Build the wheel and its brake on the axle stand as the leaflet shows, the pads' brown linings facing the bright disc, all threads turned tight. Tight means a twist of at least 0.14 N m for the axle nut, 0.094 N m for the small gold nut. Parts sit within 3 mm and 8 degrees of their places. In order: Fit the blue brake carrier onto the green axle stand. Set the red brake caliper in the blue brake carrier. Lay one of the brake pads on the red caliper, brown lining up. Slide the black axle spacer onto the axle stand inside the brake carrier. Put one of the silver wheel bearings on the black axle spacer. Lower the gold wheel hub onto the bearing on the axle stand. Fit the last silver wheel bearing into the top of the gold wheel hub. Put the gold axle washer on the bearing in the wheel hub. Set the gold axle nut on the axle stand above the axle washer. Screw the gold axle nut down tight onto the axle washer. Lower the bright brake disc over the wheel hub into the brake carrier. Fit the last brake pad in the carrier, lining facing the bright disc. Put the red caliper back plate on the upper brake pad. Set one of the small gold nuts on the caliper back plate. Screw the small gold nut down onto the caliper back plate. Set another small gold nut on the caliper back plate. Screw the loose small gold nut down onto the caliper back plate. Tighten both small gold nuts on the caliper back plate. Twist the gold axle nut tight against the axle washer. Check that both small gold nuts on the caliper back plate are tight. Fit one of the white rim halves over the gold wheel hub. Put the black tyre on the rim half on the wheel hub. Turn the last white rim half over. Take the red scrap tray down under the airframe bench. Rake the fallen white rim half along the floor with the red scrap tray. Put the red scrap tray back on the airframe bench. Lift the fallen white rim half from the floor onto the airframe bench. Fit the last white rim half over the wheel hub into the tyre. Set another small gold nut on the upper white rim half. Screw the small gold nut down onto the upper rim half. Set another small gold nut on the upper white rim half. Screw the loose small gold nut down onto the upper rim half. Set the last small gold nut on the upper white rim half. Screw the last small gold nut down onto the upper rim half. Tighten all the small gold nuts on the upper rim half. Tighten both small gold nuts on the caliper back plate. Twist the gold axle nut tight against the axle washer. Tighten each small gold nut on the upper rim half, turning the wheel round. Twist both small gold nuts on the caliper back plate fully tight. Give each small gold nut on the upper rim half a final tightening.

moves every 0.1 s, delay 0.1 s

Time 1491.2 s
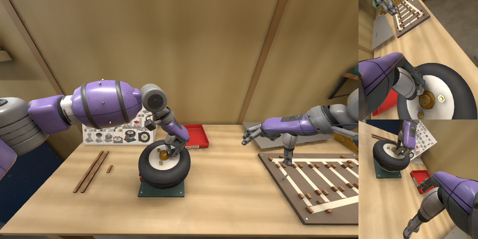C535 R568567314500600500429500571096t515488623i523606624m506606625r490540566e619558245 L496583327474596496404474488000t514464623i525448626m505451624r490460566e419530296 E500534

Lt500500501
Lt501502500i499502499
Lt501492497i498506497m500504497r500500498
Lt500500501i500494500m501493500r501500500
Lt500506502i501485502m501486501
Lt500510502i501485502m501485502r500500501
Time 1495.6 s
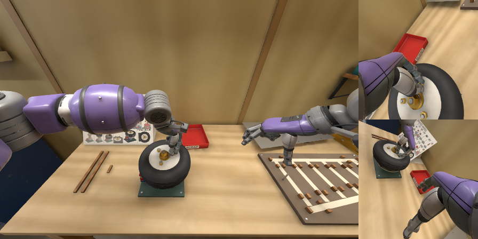C535 R568568314500600500429500571096t515488623i523606624m506606625r490540566e619558245 L496587330489597477459474413001t515461624i523446625m506444625r490460564e419527296 E500534

Lr500500497
Lt502487496i499505498m499506497r500500497
Lt502487495i499506498m499507497r500500497
Lr500499497
Lr500499497
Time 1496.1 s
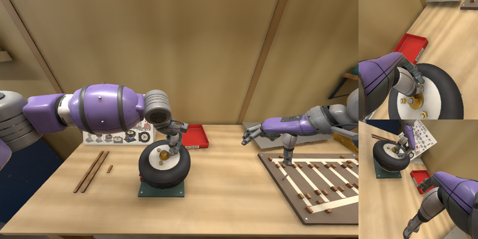C535 R568568314500600500429500571096t515488623i523606624m506606625r490540566e619558245 L496586330489597477459474413001t515460624i524446625m505444625r490460559e419527296 E500534

L500501499500504500500
L500501497500508500500
L500502495500513500500i498507497r500499499
L500502494500516500500
L501502494499515500500
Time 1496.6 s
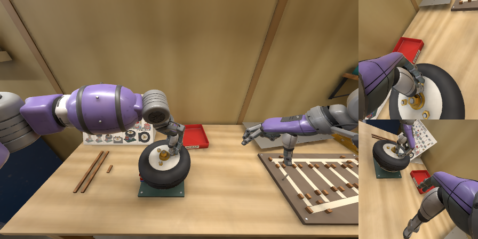C535 R568568314500600500429500571096t515488623i523606624m506606625r490540566e619558245 L496586329486597479448475419001t515460624i525445625m505443626r490458556e418527295 E500534

L501502494499511500500
L500502496499506500500
L499502499500502500500
L500502500i498506498r500499500
hold
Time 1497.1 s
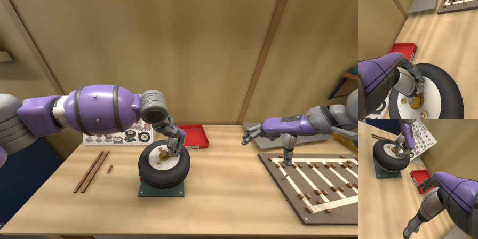C535 R568568314500600500429500571096t515488623i523606624m506606625r490540566e619558245 L496586327483597481437475427002t515460624i525445625m505443626r490458556e417528295 E500534

hold
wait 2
L500502500499506500500t502483494i497509497m501509496
L501502500499514500500t504473488i496514494m500514492
L501502499499525500500t504469485i496517493m500516491e500501500
L501502499500535500500t504469484i496517492
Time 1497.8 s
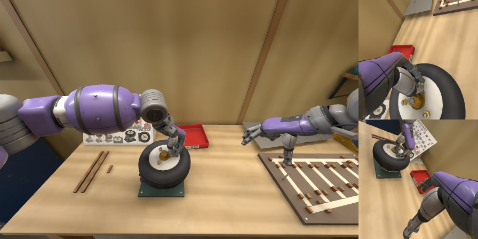C535 R568568314500600500429500571096t515488623i523606624m506606625r490540566e619558245 L496586328481597482431474433001t516460624i524444626m506444626r490457556e417528295 E500534

L501502498500543500500t502469484
L502502497499542500500m496512493
L502501498499528500500
L501501500500512500500i495518492m499504498
Lt504471485i496515494
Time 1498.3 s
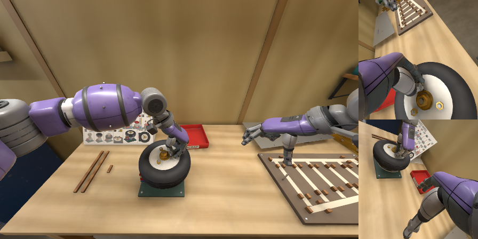C535 R568568314500600500429500571096t515488623i523606624m506606625r490540566e620558245 L496587327474596496405474485000t515457623i524447624m505455619r490457556e419531296 E500534

L503502502i497512495
hold
L504502502500498500500
L503502503500491500500
L503503503500485499500
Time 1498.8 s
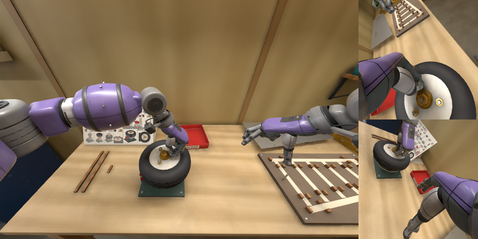C535 R568568314500600500429500571096t515488623i523606624m506606625r490540566e620558245 L496586327474596496404474487000t515455622i521450624m505458618r490457556e419531296 E500534

L503503503500488499500e499496500
L503503502500495500500
hold
hold
L502503502t504474486
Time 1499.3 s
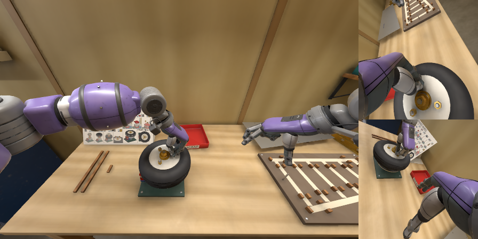C535 R568567314500600500429500571096t515488623i523606624m506606625r490540566e620558245 L496586327475597493407474473000t516454622i521450624m505458618r490457556e418529295 E500534

Lt502484492i500507496m500496502r500501502
Lt500502500i501495500m501486506r500501505
Lt499516502i502488501m501483506r500503509
Lt498517503i501489501m501481507
Lt498515503m502476509r500501505
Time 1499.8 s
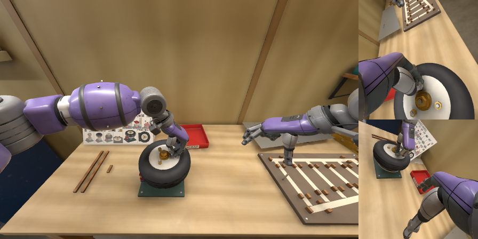C535 R568567314500600500429500571096t515488623i523606624m506606625r490540566e620558245 L496586327475597493407474473000t517456622i523443625m505456617r490459561e418529295 E500534

Lt499507501m502471510
Lm502468511
Lm502465511
Lt499505501m502463511
Lt499506501m502460511
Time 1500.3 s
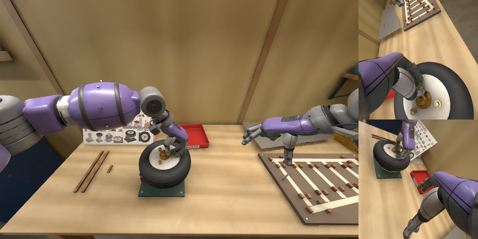C535 R568567314500600500429500571096t515488623i523606624m506606625r490540566e620558245 L496586327475597493407474473007t516466623i524437625m506452617r490460566e418529295 E500534

Lt498507501m501457511
Lt498509502m501456512
Lt498510502m501455512
Lt498511502m501454512
L505503502
L505499502500498499500t497512502m501453512
L506495503500495499500t497513502
L503498502499489501500t498511501m500461508
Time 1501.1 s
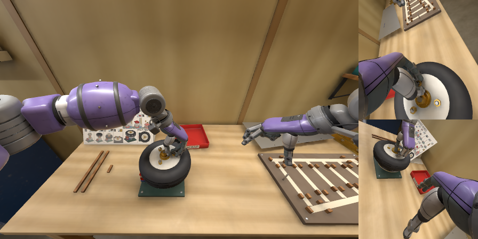C535 R568567314500600500429500571096t515488623i523606624m506606625r490540566e620558245 L496584328476597493408475471015t515469624i524437625m506442622r490460566e418528295 E500534

L501498503499484500500t499507501m500506499
L500499503500482500500t499504500m500511498
L501500503500482500500t500502500m500516497
L501500502500481500500t500500501m500513497
L501500502500481500500t501496500m500509498
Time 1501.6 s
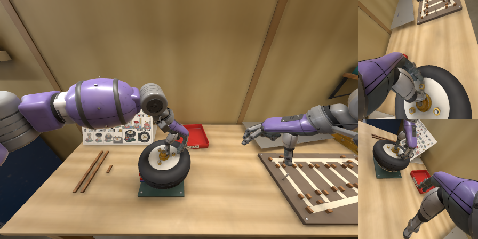C535 R568567314500600500429500571096t515488623i523606624m506606625r490540566e619558245 L497583328478597486418474449031t513477625i524437625m507426628r490460566e418527295 E500534

L500500502500482500500t501494499m500506498
L500500502500482500500t501494499m500503499e503494501
L501501502500482500500
L501501502500481500500
L501502502500482500500
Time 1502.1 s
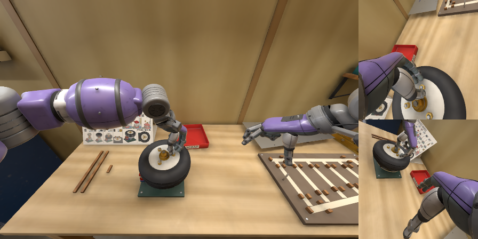C535 R568567314500600500429500571096t515488623i523606624m506606625r490540566e619558245 L497583329484597480440474425020t515471624i524437625m507436625r490460566e419525295 E500534

L501503502500485500500
L501507501500490500500
L500509500
L499507499
hold
